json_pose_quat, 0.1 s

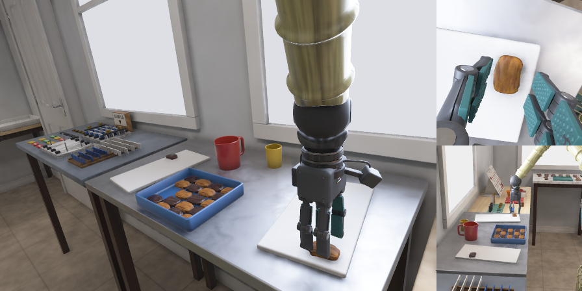R 606 -530 54, 1 0 -100, -100 0 -1, 50. Base. Camera 193 -710 391, 67 68 -32, 68 -73 -12
{"arm": {"position": [0.606, -0.530, 0.054], "rotation": [0.006, -0.708, 0.706, -0.003], "gripper": 0.050}, "base": [0.000, 0.000, 0.000]}

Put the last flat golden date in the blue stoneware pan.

{"arm": {"position": [0.609, -0.531, 0.042], "rotation": [0.005, -0.750, 0.662, -0.004]}}
